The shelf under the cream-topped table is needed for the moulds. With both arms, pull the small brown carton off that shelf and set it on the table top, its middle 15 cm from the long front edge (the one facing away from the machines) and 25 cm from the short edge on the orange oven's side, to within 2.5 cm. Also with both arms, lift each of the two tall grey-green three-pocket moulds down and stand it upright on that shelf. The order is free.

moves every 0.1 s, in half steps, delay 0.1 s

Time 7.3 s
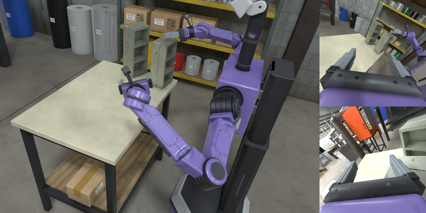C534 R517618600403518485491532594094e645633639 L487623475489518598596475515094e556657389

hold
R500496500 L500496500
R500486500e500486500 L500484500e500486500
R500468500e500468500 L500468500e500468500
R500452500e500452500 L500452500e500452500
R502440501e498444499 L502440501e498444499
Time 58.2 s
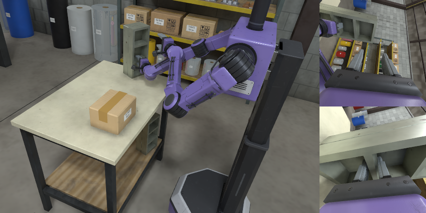C534 R477679650454500589500400500029e571631599 L511625601459500591500400500054e532646469

hold
hold
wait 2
R503498497500498500500
R506492494500494500500
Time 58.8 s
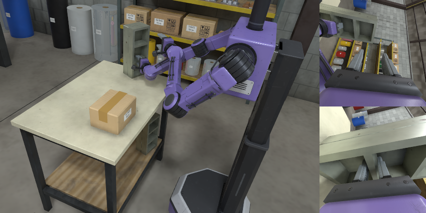C534 R477679651454500589500400500029e572631600 L511625601459500591500400500054e532646469

R512492489500486500500
R520492484500480500500e546492570
R529492476500476500500e554492571
R533492471502474501500
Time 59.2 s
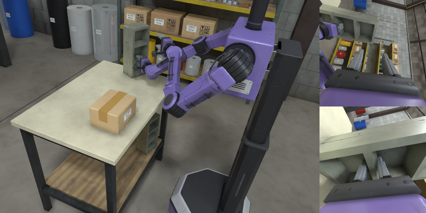C534 R478679650446500584500400500028e578630611 L510626602459500591500400500054e532646469

R534492469502472501500
R532492469501472503500
R532492467501472503500
R536492464502474501500
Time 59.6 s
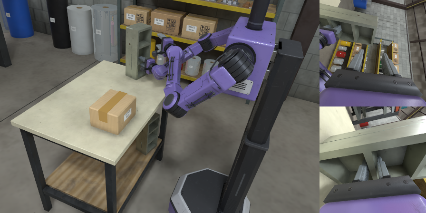C534 R483679646433501574499400501028e587627620 L510625601459500591500400500054e532646469

R538492458502472501500
R539492452502472501500
R540492444501472503500
R540492438501472503500
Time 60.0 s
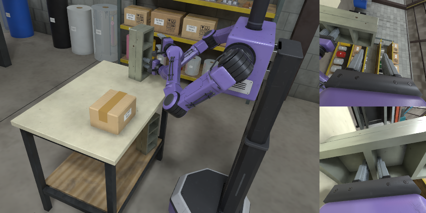C534 R489679640422501563499400501027e594624627 L510625601459500591500400500054e532646469

R542492427501474503500
R540492421501476503500e535498516
R537492415
R534492419499494502500
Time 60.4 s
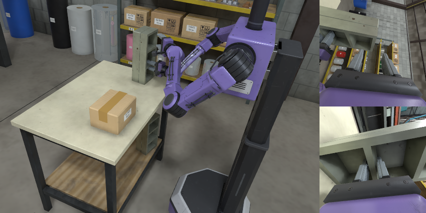C534 R496679630414501552499400500027e600623630 L510625602459500591500400500054e532646469

R527492427499500502500
R519492439
R510492457501498503500
hold
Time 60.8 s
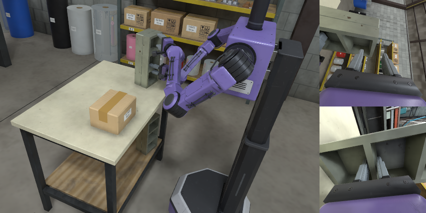C534 R500679621415501553499400501026e600625629 L510625601459500591500400500054e532646469

hold
R498492489502498501500
hold
hold
R498496489502498501526
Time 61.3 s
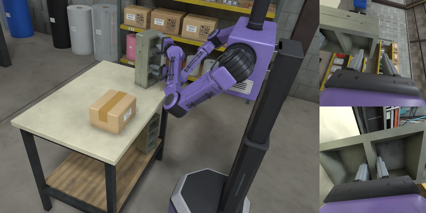C534 R501679619415501553499400501026e600625629 L511625601459500591500400500054e532646469

R498500489
hold
R501504498502498501500 L499500502500502500500
R499502502500490500500 L493500521500508500500
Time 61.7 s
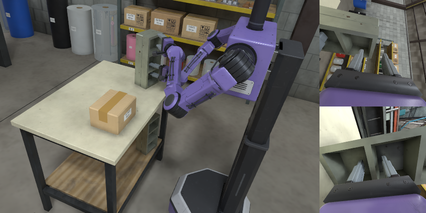C534 R500679617414500552500400500052e599626628 L511625600459500591500400500054e532646469

R497502501500480500500 L486500540500514500500
R496500499500472500500 L482500553500516500500
R492500497500470500500 L480502559500516500500
R493500496500468500500 L481500557500514500500
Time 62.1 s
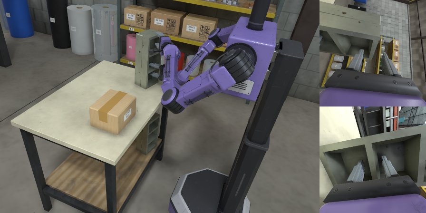C534 R500679617408500540500400500052e601623631 L508625609467500594500400500054e528641474

R492500497500468500500 L483500551
R495500496500468500500 L485498545
R495500496500468500500 L488498542
R497500497500470500500e515486511 L488498540
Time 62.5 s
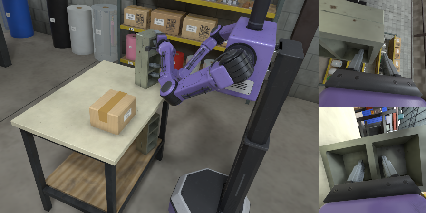C534 R498680616402500522500400500052e603619633 L505625617471500596500400500054e528637482

R497500497500474500500 L490498537
R499500497500482500500 L494500525
hold
L499500502
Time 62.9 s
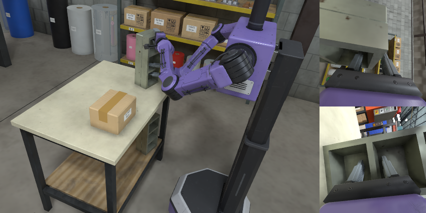C534 R498680616400500509500400500052e605618634 L504625623471500596500400500054e529635487

R499498497500500500460 L499498497500500500460
R500498500500500500460 L500500500500502500460
R500500500500500500468 L500500500500502500460
L500494500500500500478
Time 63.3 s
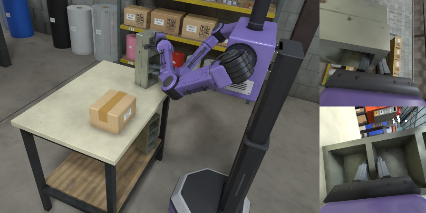C534 R498679616400500509500400500029e605618634 L504626622471501596499400500023e529635487

L500494500502500501500
hold
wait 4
R500490500 L499482502
R500476500 L499468502
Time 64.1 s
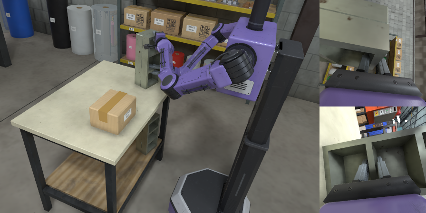C534 R498679616400500509500400500029e605618634 L504626622471502596499400502023e528634487

R500460500 L499452502
R501444498 L503436499
R503430497 L511424491
R503426491 L522418486
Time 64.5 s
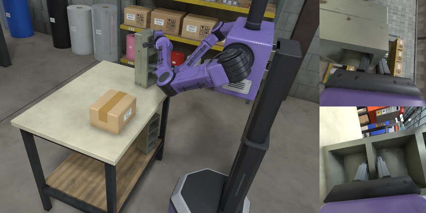C534 R498677617400505509496400502029e608614637 L501624624470506595495400504023e524629487

R504432489 L522422484
hold
hold
hold
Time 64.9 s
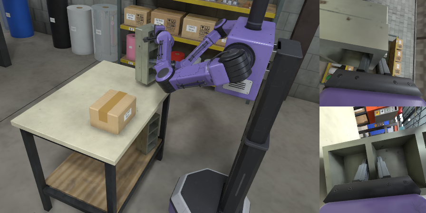C534 R498670616400503509497400501029e610611638 L502616623470505595496400504022e522626487

L513472494
R505478491 L517468489
R515476480 L529466478
R530476468 L541466465
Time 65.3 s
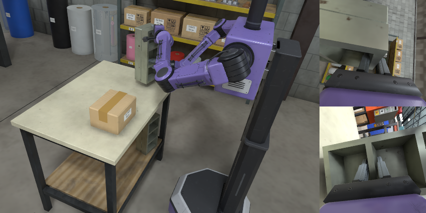C534 R498670617400503509497400502029e610611638 L502617624470505595496400504022e522626487

R546478452 L557468450
R560478440504498508500e527506503 L571468440510500508500
R572478430e534512501 L583468429
R579480421502496507500 L591470423
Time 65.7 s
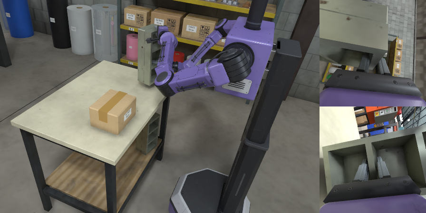C534 R504670612400503509497400501029e613611638 L508617618470505595496400504022e522630482

R583482418 L593472418e518546447
R581484418 L593474418509502510500e520546448
R579488417503498505500 L591476419e522544448
R576490418 L590480421e525542451
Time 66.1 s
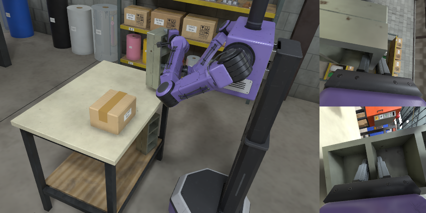C534 R520670598400502508498400501029e620614638 L523616604469506595496400505022e525639471

R577492416 L590482421510502508500e527540450
R579494417 L593484420e527538450
R579496417 L593486420e530538449
R577498416 L591488419e533536448
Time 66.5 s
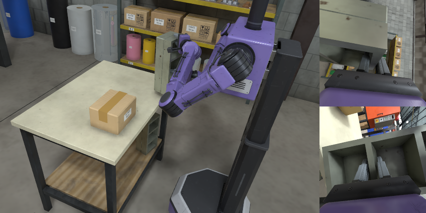C534 R533671585400502508498400501029e622619637 L537618591468506595496400505022e529645463

R572500419 L586490421e535534446
R566500423 L579490428e534530448
R556500435 L567490438e530526455
R543498449 L555488451e525520464
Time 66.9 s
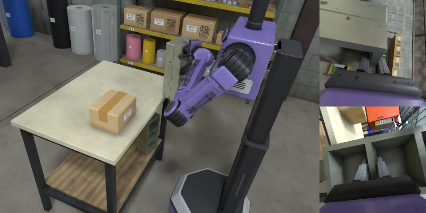C534 R546673572400502508498400501029e623626633 L550620579468505595497400504022e535650455

R524494466 L537484470e514514477
L522480484e506508487
L513478494510502508500e501504492
Le500502494
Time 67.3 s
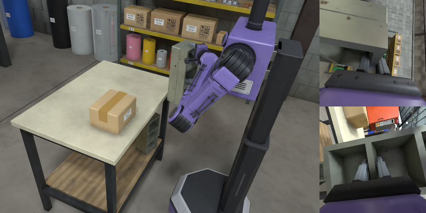C534 R550674568400502508498400501029e623628632 L554621574469505595497400504022e537651453

hold
hold
hold
R500490494 L511480493
